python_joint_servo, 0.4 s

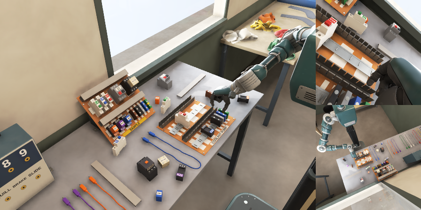R joints 43 48 -93 122 3 -73 92, 398 -90 80, 2 1 -100, 100 0 2, 29, tips 15 17 124, 15 78 125, 7 44 74, -9 40 66, -21 39 59. Torso joints 844. Base. Camera 10 781 883, 51 -56 -65, -76 -65 -3
arm.servo_j([0.756, 0.839, -1.626, 2.122, 0.054, -1.278, 1.598])
arm.gripper.move(0.029)
arm.move_thumb(0.015, 0.017, 0.124)
arm.move_index(0.015, 0.078, 0.125)
arm.move_middle(0.007, 0.044, 0.074)
arm.move_ring(-0.009, 0.040, 0.066)
arm.move_little(-0.021, 0.039, 0.059)
torso.move(0.844)
base.move(0.000, 0.000, 0.000)

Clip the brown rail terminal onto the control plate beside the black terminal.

arm.servo_j([0.883, 0.967, -1.570, 1.983, 0.259, -1.083, 1.494])
arm.gripper.move(0.042)
arm.move_thumb(0.015, 0.008, 0.124)
arm.move_index(0.015, 0.086, 0.125)
arm.move_middle(0.007, 0.044, 0.075)
arm.move_ring(-0.010, 0.041, 0.066)
